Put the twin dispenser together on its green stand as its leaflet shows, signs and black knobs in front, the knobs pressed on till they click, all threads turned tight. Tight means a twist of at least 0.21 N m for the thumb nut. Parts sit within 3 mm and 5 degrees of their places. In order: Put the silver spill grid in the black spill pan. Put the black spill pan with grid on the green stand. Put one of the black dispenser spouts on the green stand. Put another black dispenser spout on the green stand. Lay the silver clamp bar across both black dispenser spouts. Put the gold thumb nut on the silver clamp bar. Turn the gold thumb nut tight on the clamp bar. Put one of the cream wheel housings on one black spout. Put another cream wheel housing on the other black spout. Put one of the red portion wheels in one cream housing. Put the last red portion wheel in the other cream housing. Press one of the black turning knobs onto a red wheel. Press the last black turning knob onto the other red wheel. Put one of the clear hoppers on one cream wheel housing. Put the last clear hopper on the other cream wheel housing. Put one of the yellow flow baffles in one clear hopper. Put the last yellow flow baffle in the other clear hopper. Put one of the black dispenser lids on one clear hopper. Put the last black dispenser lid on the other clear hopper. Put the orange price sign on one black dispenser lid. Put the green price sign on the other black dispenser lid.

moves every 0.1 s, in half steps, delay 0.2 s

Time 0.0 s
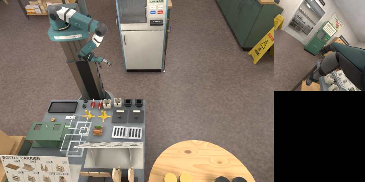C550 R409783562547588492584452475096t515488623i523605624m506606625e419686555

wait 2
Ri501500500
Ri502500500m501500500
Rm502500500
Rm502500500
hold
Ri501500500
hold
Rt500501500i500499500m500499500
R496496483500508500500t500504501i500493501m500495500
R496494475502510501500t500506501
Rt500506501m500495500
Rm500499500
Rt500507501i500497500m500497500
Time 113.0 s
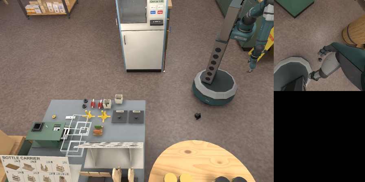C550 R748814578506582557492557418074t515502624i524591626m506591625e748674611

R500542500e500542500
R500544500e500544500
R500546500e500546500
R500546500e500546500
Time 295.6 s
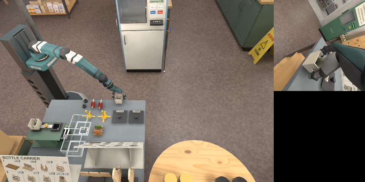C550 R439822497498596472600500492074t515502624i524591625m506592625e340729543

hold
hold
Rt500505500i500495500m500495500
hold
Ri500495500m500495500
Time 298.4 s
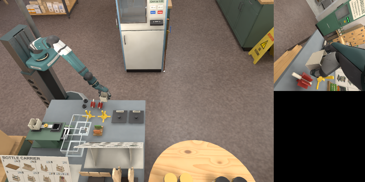C550 R411810491496596473598499482052t515512624i524580626m507580625e327696540

R391474476502514501500
R392474474500516503500
R392474474500516503500
R392472474502516501500
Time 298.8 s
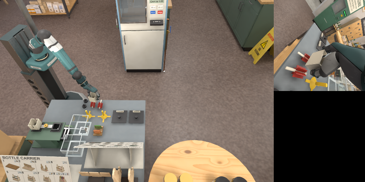C550 R386803487493596473596499471052t515512624i524580626m507580625e317683538

R392472474502518501500
R391472473500518500500
R391474473499520502500t502521497
R391474473500520503500
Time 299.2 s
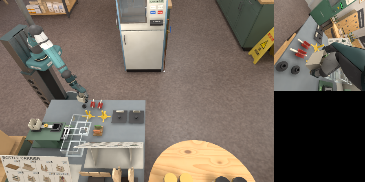C550 R365798482490596475592499460052t515512624i524580626m507580625e306674538

R391474473502520501500
R391472473502522501500
R391472473500524500500
R391474473499524502500
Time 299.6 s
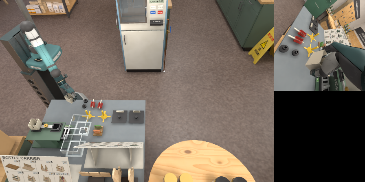C550 R343792478486596476585499448052t515512624i524580626m507580625e294667539

R389474472500524503500
R386476472500524503500
R386478472499526502500
R386482472500528500500
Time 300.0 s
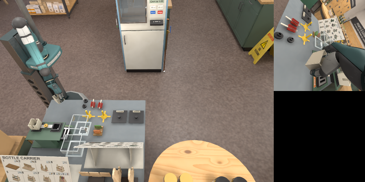C550 R321787474483596479576499434052t516512625i524580626m507580625e283661542

R386486472502528501500
R385488473502528501500
R384488475499528502500
R382488474499528502500
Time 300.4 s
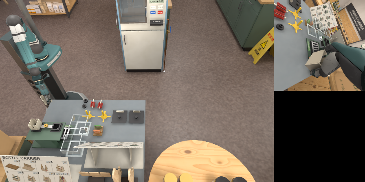C550 R299783469479596483562499421052t516512625i524580626m507580625e274658545

R382488474500528503500
R383488472500528503500
R383488472499528502500
R382488474499528502500
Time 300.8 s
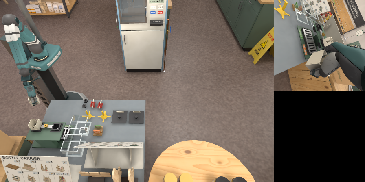C550 R277781464476596487545500411052t516512625i524580626m507580625e267657545

R381490475500526503500
R382490476502526501500
R382488476500526500500
R382488476499524502500
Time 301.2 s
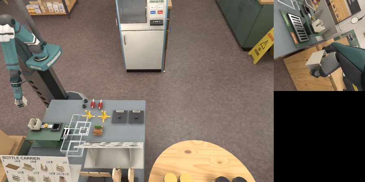C550 R255779460474596492527500404052t516512625i524580626m507580625e260658545

R381488475499522502500
R382488476500522503500
R382488476500522500500
R382488476500522500500
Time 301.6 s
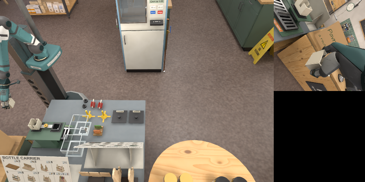C550 R232776455473596497510500401052t516512625i524580626m507580625e254659542

R382488476499520502500
R384490478499518502500
R385490479499518502500
R385488479499518502500
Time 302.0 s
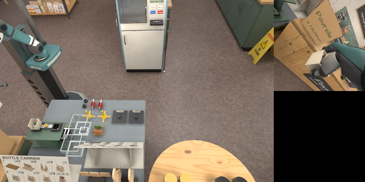C550 R209774450473596501495500400052t516512625i524580626m507580625e246662538

R392488480500514500500
R430492489502508501500
R470496498499504502500
hold
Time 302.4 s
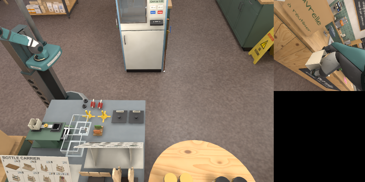C550 R187772446473596505483500401052t516512625i524580626m507580625e237668534

R499500502499500502500
hold
B500500507
B500500519
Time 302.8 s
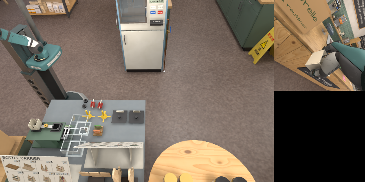C550 R183771445473596505481499402052t516512625i524580626m507580625e236668533

R503498500 B500500534
B500500548
B500500560
R503500500 B500500568
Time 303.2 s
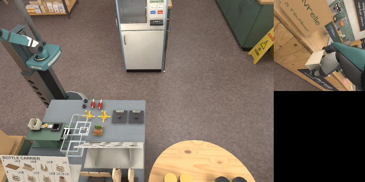C550 R190772442472596503486499401052t516512625i524580626m507580625e238668533

B500500574
B500500578
B500500579
B500500577
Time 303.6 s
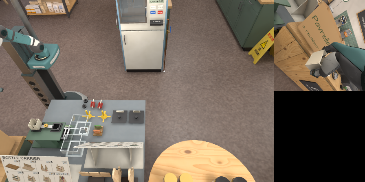C550 R213772435472596499502499400052t516512625i524580626m507580625e248668532

B500500571
B500500564
B500500553
R500500500 B500500542
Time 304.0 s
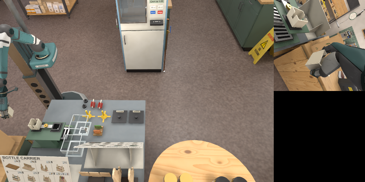C550 R247772431473596493524499403052t516512625i524580626m507580625e259668533

B500500528
R498500499 B500500514
R497498500 B503500502
B509500495
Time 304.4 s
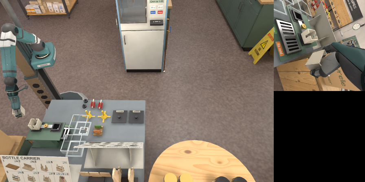C550 R269772432475596489538499408052t516512625i524580626m507580625e265668535

B517500491
R504500501 B525500488
B532500486
B539499483
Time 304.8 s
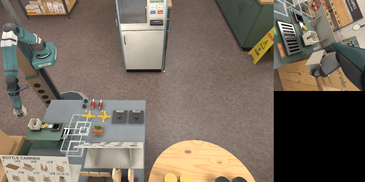C550 R272771433475596489538499408052t516512625i524580626m507580625e268668536

B546499479
R500500500 B553499477
B558499476
B562498473
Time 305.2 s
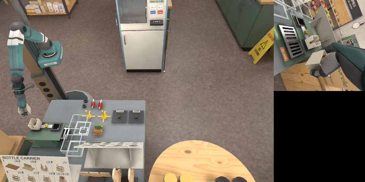C550 R280772436474596490534499406052t516512625i524580626m507580625e281668539

B566498471
B570498471
R500498500 B574498470
B575498468
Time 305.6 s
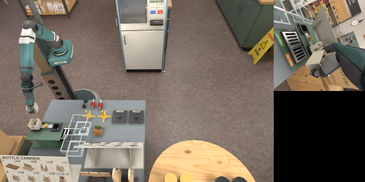C550 R293772440473596492526499404052t516512625i524580626m507580625e302668543

B576498468
B576498468
B575498468
B574498468
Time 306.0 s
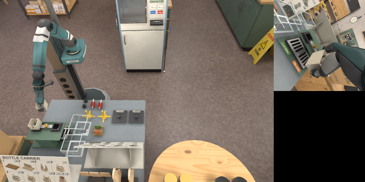C550 R310771444473596494518499402052t516512625i524580626m507580625e328668545

B571498469
B568498471
B564498473
B559498475
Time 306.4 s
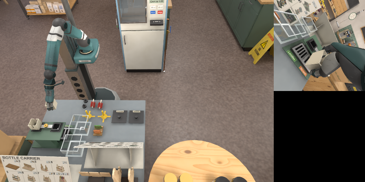C550 R327771447472596497508499400052t516512625i524580626m507580625e354668546

B554499477
B548499481
B542499483
R500500500 B535499485
